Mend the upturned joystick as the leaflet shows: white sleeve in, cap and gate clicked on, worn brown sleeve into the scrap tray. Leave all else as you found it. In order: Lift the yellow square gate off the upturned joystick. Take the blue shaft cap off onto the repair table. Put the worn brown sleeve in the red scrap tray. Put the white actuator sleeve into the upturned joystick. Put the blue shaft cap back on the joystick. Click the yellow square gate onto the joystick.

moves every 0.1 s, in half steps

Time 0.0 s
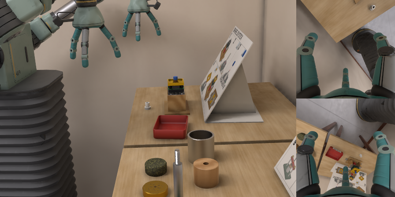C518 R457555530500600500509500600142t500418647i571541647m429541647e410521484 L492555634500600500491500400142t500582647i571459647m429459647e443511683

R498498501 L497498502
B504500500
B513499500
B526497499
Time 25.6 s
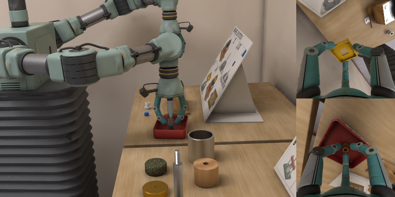C518 R515610529500600500503500600027t500478647i519511646m481511647e455553491 L522579635500600500497500400056t500529646i534480647m466479647e472525685

R497428502t500499500i501501500m499500500
R494406506
R493390516
R485382539
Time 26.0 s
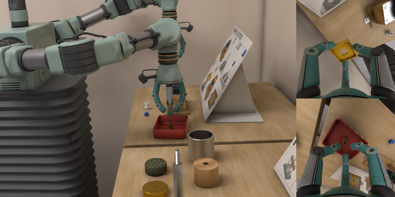C518 R514598530500600500503500600029t500478647i520511646m481511647e455545491 L522579635500600500497500400056t500529646i534480647m466479647e472525685

R477386564
R466408596
R459434621
R454462636
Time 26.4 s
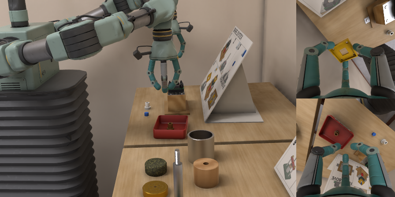C518 R511583542500600500503500600029t500477647i520512646m480511647e457536497 L522579635500600500497500400056t500529646i534480647m466479647e472525685

R452480644
R450492645
R450502645
R451518642
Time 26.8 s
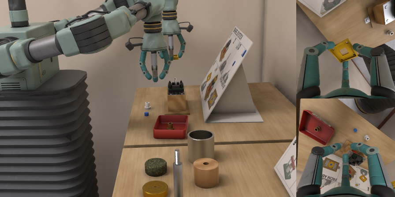C518 R504581564500600499503501600029t500477647i520512646m480511647e462535508 L522579635500600500497500400056t500529646i534480647m466479647e472525685

R454536636
R459566616e540562576
R466592593
R476606562
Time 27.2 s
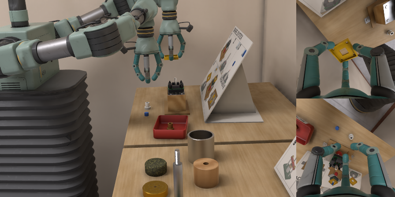C518 R497589583500600499503501600029t500477647i520512646m480511647e468541520 L522579635500600500497500400056t500529646i534480647m466479647e472525685

R484604537
R491582517
R494560506
R496534500
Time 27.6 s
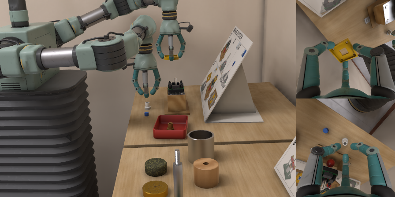C518 R496602587500600500503500600029t500477647i520512646m480511647e470552523 L522579635500600500497500400056t500529646i534480647m466479647e472526685

hold
hold
R499500498
hold
hold
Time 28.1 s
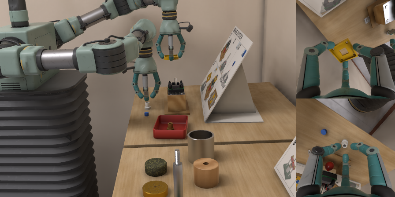C518 R496606587500600500503500600029t500477647i520512646m480511647e470554522 L522579635500600500497500400056t500529646i534480647m466479647e472525685

hold
hold
R498496497
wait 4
R498504497
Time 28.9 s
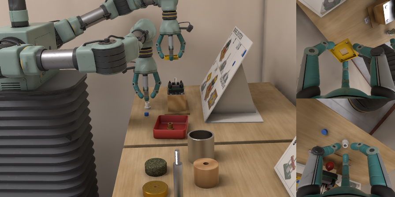C518 R496605587500600500503500600029t500477647i520512646m480511647e470554522 L522579635500600500497500400056t500529646i534480647m466479647e472526685

R498512497
R497526495
R497532495
R496530498
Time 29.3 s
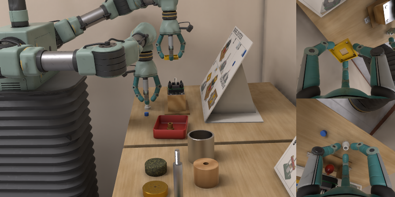C518 R496609587500600500503500600029t500477647i520512646m480511647e470556522 L522579635500600500497500400056t500529646i534480647m466479647e472526685

R496522498t500505500i497498500m504498500
R497512499t500506500i496498500m505497500
R497506499t500506500i496498500m505497500
Rt500506500i496498500m505497500
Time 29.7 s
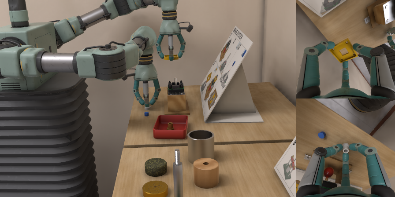C518 R496612587500600500503500600020t500483647i517510646m484509647e470558521 L522579635500600500497500400056t500529646i534480647m466479647e472526685

Rt500506500i496497500m505497500
Rt500506499i496497500m505497499
Rt500506499i496497500m506497499
Rt500503498i496498498m505497497
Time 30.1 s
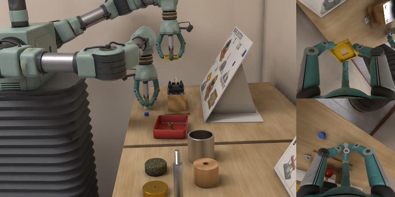C518 R496612587500600500503500600012t500488647i514508647m488507648e470558521 L522579635500600500497500400056t500529646i534480647m466479647e472525685

Rt500507496i491495494m509494494
Rt500511494i486492491m514491491
R497488499
R497474499i487493493
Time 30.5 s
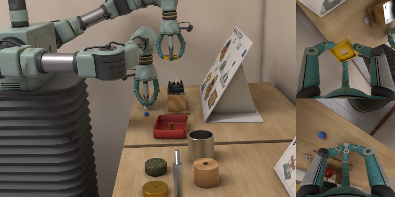C518 R496612587500600500503500600010t500489646i513508646m489506646e470558521 L522579635500600500497500400056t500529646i534480647m466479647e472526685

R497450499
R499428498
R506400499
R515380498
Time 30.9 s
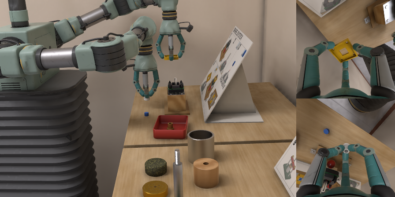C518 R496603586500600500503500600010t500489646i513508646m489506646e470552522 L522579635500600500497500400056t500529646i534480647m466479647e472526685

R536370495
R560374493
R588394488
R609420488
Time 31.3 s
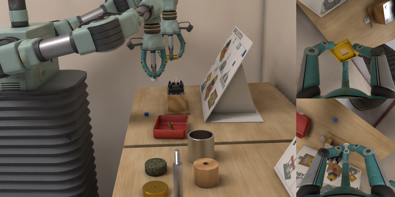C518 R504584586500600500503500600010t500489646i513508646m489506646e469537526 L522579635500600500497500400056t500529646i534480647m466479647e472525685

R612450486
R601474487
R573496490
R542512492
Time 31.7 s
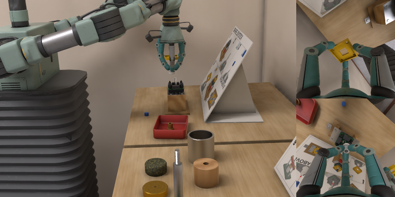C518 R521579584499600500503500600010t500489646i513508646m489506646e469532537 L522579635500600500497500400056t500529646i534480647m466479647e472526685

R516514495
hold
R499504498
hold
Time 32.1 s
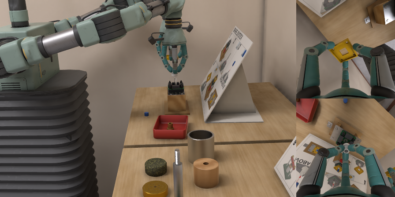C518 R523581584500600500503500600010t500489646i513508646m489506646e470533538 L522579635500600500497500400056t500529646i534480647m466479647e472525685

hold
hold
Ri488492493m514493492
hold
hold
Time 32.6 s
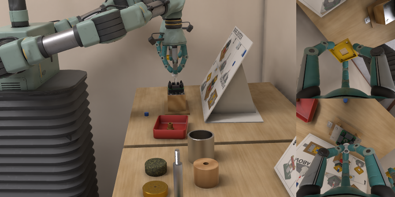C518 R523581584500600500503500600010t500489646i513507646m489507646e470533538 L522579635500600500497500400056t500529646i534480647m466479647e472525685

hold
hold
R495498499
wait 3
R499500494
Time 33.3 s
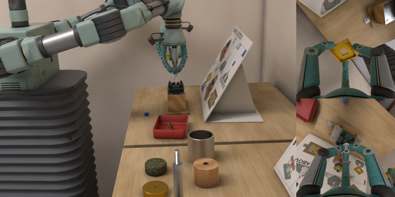C518 R522581584500600500503500600010t500489646i513507646m489507646e470533538 L522579635500600500497500400056t500529646i534480647m466479647e472525685

R500504493
R502510492
R499516494
R498524497
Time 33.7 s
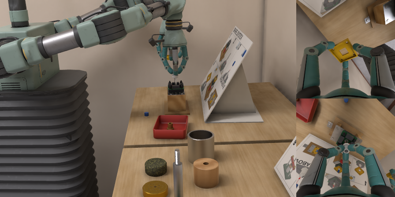C518 R523582583500600500503500600010t500489646i513507646m489507646e470534537 L522579635500600500497500400056t500529646i534480647m466479647e472525685

R496530498
R496534498
R496532498
R496526498
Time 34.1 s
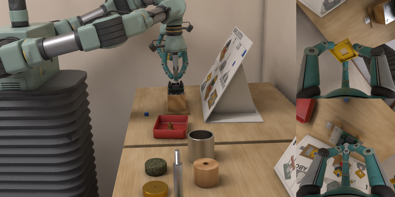C518 R523587583500600500503500600010t500489646i513507646m489507646e471538536 L522579635500600500497500400056t500529646i534480647m466479647e472525685

R496518498t500508496i490495495m510494494
R496510498t500503499i497498499m504498499
R496506498t500499500i501500500m499500500
Rt500497500i502500500m498501500
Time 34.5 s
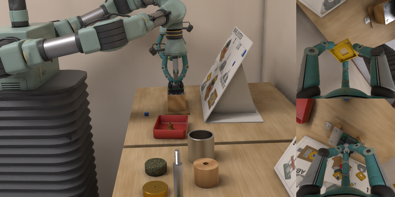C518 R523590583500600500503500600012t500489647i514508646m488507647e471539536 L522579635500600500497500400056t500529646i534480647m466479647e472525685

Rt500496499i503501499m497501499
Rt500496500i503502500m497502500
Rt500492500i506504500m494503500
Ri504502500
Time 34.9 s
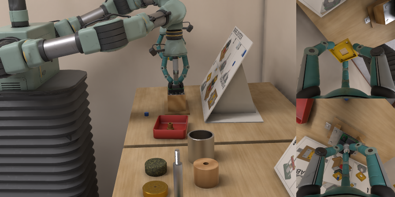C518 R523590583500600500503500600019t500484646i517510646m485509647e471540535 L522579635500600500497500400056t500529646i534480647m466479647e472525685

Ri501501500
hold
R497488499
R497478499
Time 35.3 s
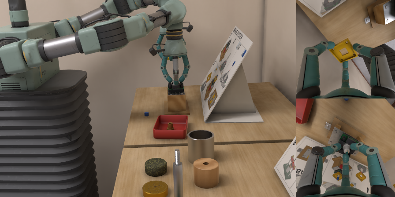C518 R523590583500600500503500600028t500478646i519511646m481511647e471539536 L522579635500600500497500400056t500529646i534480647m466479647e472525685

R497462499
R494452497
R476448486
R453456474
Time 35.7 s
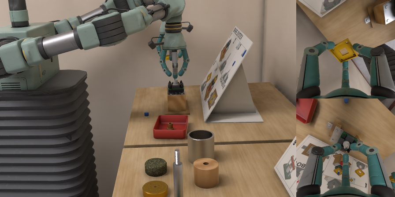C518 R522583583500600500503500600028t500478646i519511646m481511647e470535536 L522579635500600500497500400056t500529646i534480647m466479647e472525685

R419474457e483496411
R396496445e481518388
R383526438e478540379
R386554439
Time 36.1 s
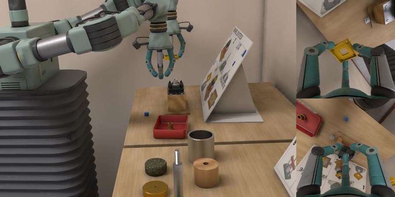C518 R507583575501600500503500600028t500478646i519511646m481511647e467536521 L522578635500600500497500400056t500529646i534480647m466479647e472525685

R401584449
R424606461
R448612475
R470606485
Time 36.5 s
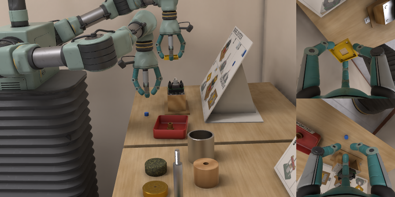C518 R497597569501600500503500600028t500478646i519511646m481511647e465547507 L522579635500600500497500400056t500529646i534480647m466479647e472525685

R484582493
R492556498
R496530500
hold
